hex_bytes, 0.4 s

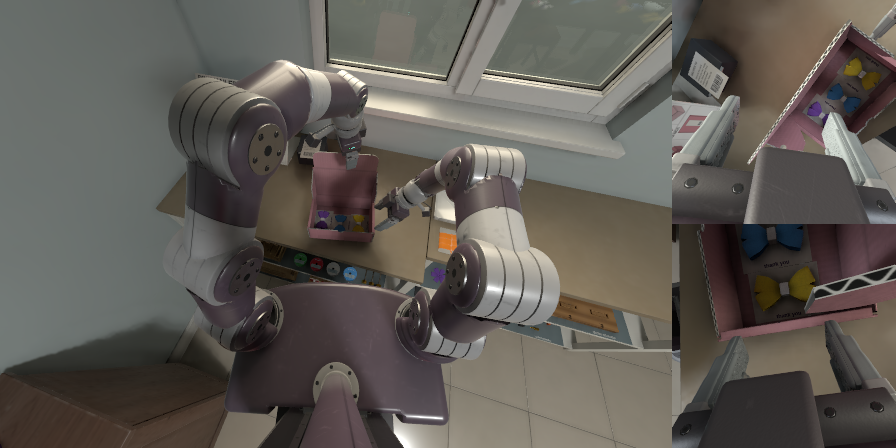R 154 682 412, -46 89 4, 8 0 100, 78. L 29 458 500, 4 93 36, 27 34 -90, 84. Base. Camera 764, 0 87 49, 100 0 0

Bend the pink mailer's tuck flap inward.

8008008008008008002BE7929408607AC7DD80219F800800800
